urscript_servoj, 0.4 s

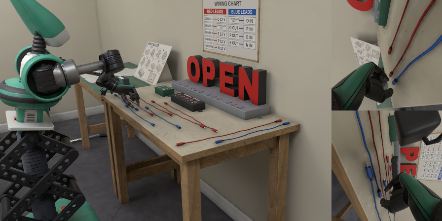R joints 109 -1 -115 92 50 -100 72, 519 6 31, 16 -69 -70, 98 18 5, 10, tips 15 29 124, 16 65 126, 6 44 74, -10 40 66, -22 39 60. L joints 77 60 -80 115 19 -101 47, 522 358 32, -11 70 -71, -98 -19 -4, 11, tips 15 -28 125, 15 -65 125, 6 -43 74, -10 -40 66, -21 -39 59. Torso joints 177. Base. Camera -97 -1697 578, 40 86 -31, 90 -44 -6
servoj([1.9075, -0.0244, -2.0101, 1.6124, 0.8735, -1.7487, 1.2581]) # right
rq_move(227) # right
set_thumb([0.015, 0.029, 0.124]) # right
set_index([0.016, 0.065, 0.126]) # right
set_middle([0.006, 0.044, 0.074]) # right
set_ring([-0.010, 0.040, 0.066]) # right
set_little([-0.022, 0.039, 0.060]) # right
servoj([1.3384, 1.0515, -1.4000, 2.0038, 0.3262, -1.7647, 0.8279]) # left
rq_move(225) # left
set_thumb([0.015, -0.028, 0.125]) # left
set_index([0.015, -0.065, 0.125]) # left
set_middle([0.006, -0.043, 0.074]) # left
set_ring([-0.010, -0.040, 0.066]) # left
set_little([-0.021, -0.039, 0.059]) # left
set_torso([0.177])
set_base([0.000, 0.000, 0.0000])

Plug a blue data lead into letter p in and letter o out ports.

servoj([1.8414, -0.0162, -2.0110, 1.5855, 0.8082, -1.7463, 1.2522]) # right
rq_move(226) # right
set_thumb([0.015, 0.028, 0.125]) # right
set_index([0.015, 0.065, 0.126]) # right
set_middle([0.007, 0.044, 0.075]) # right
set_ring([-0.010, 0.040, 0.067]) # right
set_little([-0.021, 0.039, 0.060]) # right
servoj([1.3103, 1.0265, -1.4167, 1.9653, 0.2957, -1.7393, 0.8522]) # left
set_thumb([0.015, -0.028, 0.124]) # left
set_ring([-0.010, -0.040, 0.067]) # left
set_torso([0.176])
set_base([0.000, 0.000, 0.0002])
